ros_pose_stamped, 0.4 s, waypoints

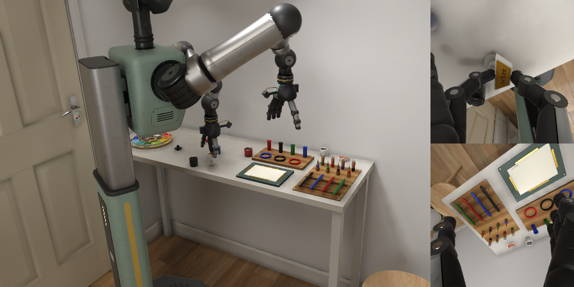R 522 -157 274, 0 0 -100, 0 100 0, 126, tips 0 -75 145, 23 74 147, 0 74 147, -23 74 147. L 366 158 70, 1 3 -100, -17 -99 -3, 19, tips 0 20 144, 23 -90 139, 0 -16 147, -23 -91 138. Base. Camera -399 -1347 797, 43 82 -38, 88 -48 -6
right_pose: {position: {x: 0.5223, y: -0.1569, z: 0.2739}, orientation: {x: 0.000, y: 1.000, z: 0.002, w: 0.001}}
right_gripper: {position: 0.1261}
right_thumb: {thumb_x: 0.0000, thumb_y: -0.0753, thumb_z: 0.1451}
right_index: {index_x: 0.0230, index_y: 0.0737, index_z: 0.1467}
right_middle: {middle_x: 0.0000, middle_y: 0.0737, middle_z: 0.1467}
right_ring: {ring_x: -0.0230, ring_y: 0.0737, ring_z: 0.1467}
left_pose: {position: {x: 0.3657, y: 0.1579, z: 0.0696}, orientation: {x: -0.996, y: 0.084, z: -0.004, w: 0.014}}
left_gripper: {position: 0.0185}
left_thumb: {thumb_x: 0.0000, thumb_y: 0.0199, thumb_z: 0.1445}
left_index: {index_x: 0.0230, index_y: -0.0903, index_z: 0.1390}
left_middle: {middle_x: 0.0000, middle_y: -0.0164, middle_z: 0.1467}
left_ring: {ring_x: -0.0230, ring_y: -0.0913, ring_z: 0.1385}
base: {forward: 0.0000, left: 0.0000, turn_left: 0.000}

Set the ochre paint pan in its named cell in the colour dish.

right_pose: {position: {x: 0.5224, y: -0.1557, z: 0.2741}, orientation: {x: 0.000, y: 1.000, z: 0.001, w: 0.001}}
right_index: {index_x: 0.0230, index_y: 0.0736, index_z: 0.1468}
right_middle: {middle_x: 0.0000, middle_y: 0.0736, middle_z: 0.1468}
right_ring: {ring_x: -0.0230, ring_y: 0.0736, ring_z: 0.1468}
left_pose: {position: {x: 0.3474, y: 0.2518, z: 0.0693}, orientation: {x: -0.938, y: -0.346, z: 0.005, w: 0.015}}
left_gripper: {position: 0.0036}
left_thumb: {thumb_x: 0.0000, thumb_y: 0.0143, thumb_z: 0.1428}
left_index: {index_x: 0.0230, index_y: -0.0909, index_z: 0.1377}
left_middle: {middle_x: 0.0000, middle_y: -0.0085, middle_z: 0.1433}
left_ring: {ring_x: -0.0230, ring_y: -0.0919, ring_z: 0.1385}
